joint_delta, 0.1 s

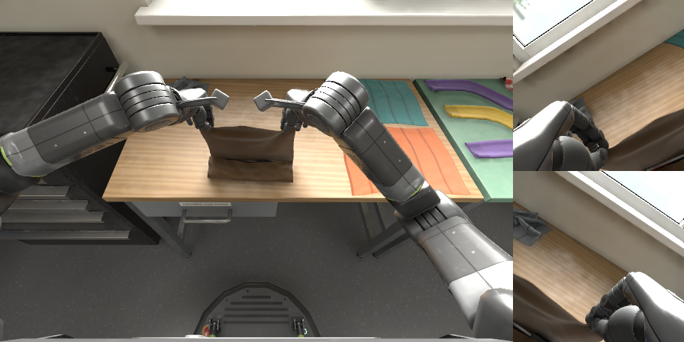R joints 49 21 -41 119 20 -99 53, 498 -74 939, 14 14 -98, 99 -1 14, 0, tips 14 46 124, 23 50 126, 3 51 126, -13 47 122, -28 49 109. L joints 70 43 -66 120 38 -82 72, 503 119 938, 13 -14 -98, -99 1 -14, 0, tips 15 -45 122, 21 -55 125, 5 -55 124, -13 -52 122, -27 -53 109. Torso joints 260. Base. Head 0 52. Camera 101 0 1337, 56 0 -83, 0 -100 0

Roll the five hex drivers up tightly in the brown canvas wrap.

R502500501500502498499501t503519491i496487494m501492495r500500500l500500500 L501500501500502499499500t502489495i499510496m500502499r500499500l500500500 B500500500 E499500
